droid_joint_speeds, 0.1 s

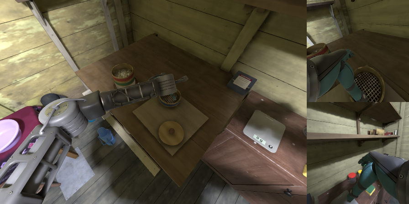R joints 6 119 9 141 -124 104 -27, 425 -449 353, 64 -34 -69, -13 -93 34, 96, tips 15 -12 123, 21 106 124, 4 106 125, -13 107 122. L joints 79 16 -85 78 39 -76 108, 684 0 97, 21 -30 -93, -83 -56 0, 96, tips 15 36 107, 21 -130 107, 4 -131 108, -13 -130 105. Torso joints 566. Head 9 56. Camera 230 11 618, 56 9 -83, 16 -99 0

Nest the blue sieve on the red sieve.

[-0.01, 0.00, 0.01, 0.00, 0.01, 0.00, 0.01, 0.00, 0.000, 0.000, 0.000, 0.000, 0.000, 0.000, 0.000, 0.000, 0.000, 0.000, 0.000, 0.000, -0.04, -0.11, -0.02, -0.08, -0.03, 0.04, -0.03, 0.00, 0.000, 0.000, 0.000, 0.000, 0.000, 0.000, 0.000, 0.000, 0.000, 0.000, 0.000, 0.000, 0.000, 0.00, 0.00]
